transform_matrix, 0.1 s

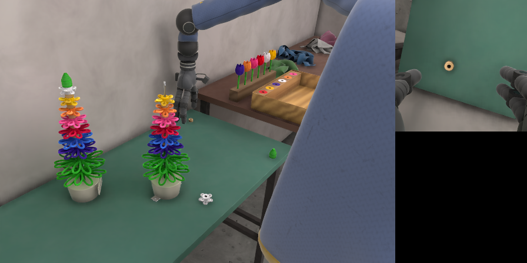R 883 -227 59, -1 0 -100, -50 86 1, 123, tips 0 -75 177, 15 70 178, -15 70 178. Camera -119 553 674, 67 -56 -49, -63 -78 3
matrix: -0.864 -0.504 -0.011 0.883 -0.504 0.864 0.002 -0.227 0.008 0.007 -1.000 0.059; gripper: 0.123; thumb: 0.000 -0.075 0.177; index: 0.015 0.070 0.178; middle: -0.015 0.070 0.178

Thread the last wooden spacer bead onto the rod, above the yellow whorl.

matrix: -0.864 -0.503 -0.007 0.894 -0.503 0.864 -0.002 -0.245 0.007 0.002 -1.000 0.059; gripper: 0.107; thumb: 0.000 -0.068 0.177; index: 0.015 0.059 0.178; middle: -0.015 0.059 0.178
